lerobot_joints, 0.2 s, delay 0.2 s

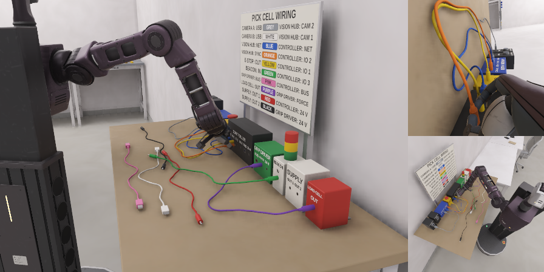R joints 35 116 -118 90 -109 -50 156, 148 -625 36, 34 -56 -75, 89 45 7, 4, tips 15 26 91, 16 46 92, 6 38 53, -9 36 47, -18 35 43. Torso joints 658. Base. Camera -940 -706 417, 94 15 -30, 15 -99 -2
{"j1.pos": 35.2, "j2.pos": 116.1, "j3.pos": -118.0, "j4.pos": 90.2, "j5.pos": -108.7, "j6.pos": -50.0, "j7.pos": 156.0, "grip.pos": 4, "thumb_x.pos": 14.8, "thumb_y.pos": 25.9, "thumb_z.pos": 90.6, "index_x.pos": 15.5, "index_y.pos": 46.2, "index_z.pos": 91.5, "middle_x.pos": 5.7, "middle_y.pos": 37.9, "middle_z.pos": 52.9, "ring_x.pos": -8.5, "ring_y.pos": 35.8, "ring_z.pos": 46.8, "little_x.pos": -18.4, "little_y.pos": 35.4, "little_z.pos": 42.8, "t1.pos": 658.4, "forward.pos": 0.0, "left.pos": 0.0, "turn_left.pos": 0.0}

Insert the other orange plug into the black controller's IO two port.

{"j1.pos": 35.1, "j2.pos": 115.6, "j3.pos": -117.9, "j4.pos": 89.4, "j5.pos": -108.8, "j6.pos": -50.0, "j7.pos": 156.5, "grip.pos": 0, "thumb_x.pos": 14.2, "thumb_y.pos": 32.9, "thumb_z.pos": 87.6, "index_x.pos": 16.6, "index_y.pos": 39.2, "index_z.pos": 87.4, "middle_x.pos": 5.7, "middle_y.pos": 38.0, "middle_z.pos": 53.0, "ring_x.pos": -8.6, "ring_y.pos": 36.0, "ring_z.pos": 46.5, "little_x.pos": -18.1, "little_y.pos": 35.5, "little_z.pos": 42.9, "t1.pos": 658.4, "forward.pos": 0.0, "left.pos": -0.1, "turn_left.pos": 0.0}
